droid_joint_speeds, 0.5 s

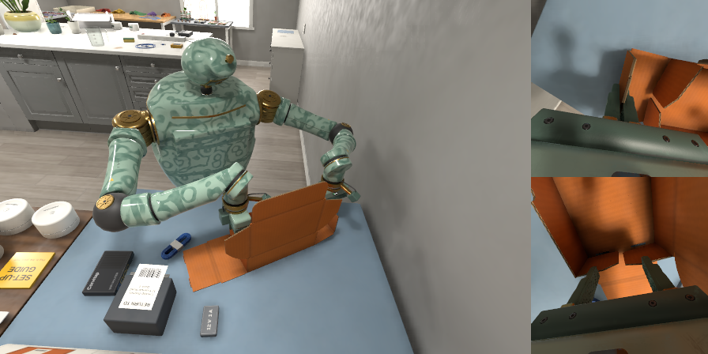R joints 93 22 -75 104 127 -128 40, 483 -59 84, 1 0 -100, 100 -7 1, 70. L joints 83 50 -65 108 120 -126 94, 521 256 64, 7 2 -100, -7 -100 -3, 2. Torso joints 209. Base. Camera 922 -243 690, -66 41 -63, 49 87 5

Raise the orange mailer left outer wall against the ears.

[0.00, 0.00, 0.00, 0.00, 0.00, 0.00, 0.00, 0.36, 0.40, -0.26, -0.31, 0.00, 0.33, -0.34, 0.53, 0.62, 0.000, 0.000, 0.000, 0.002]
